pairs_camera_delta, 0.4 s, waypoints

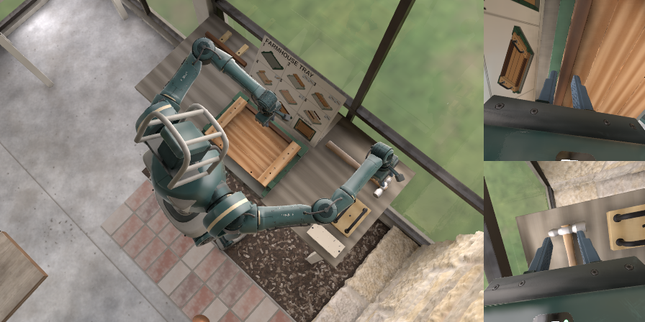R 566 71 1641, 35 48 80, -66 73 -15, 44. L 116 -170 1786, 10 29 95, -68 72 -15, 26. Base. Camera 1744, -6 -28 -96

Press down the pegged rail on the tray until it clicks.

R: position x=+0 y=+1 z=+0 rotation rx=-0.1 ry=+0.0 rz=+0.0 | L: position x=+1 y=+4 z=+15 rotation rx=+0.2 ry=-0.4 rz=-0.1 | base forward=-1 left=+0 turn_left=+0.0
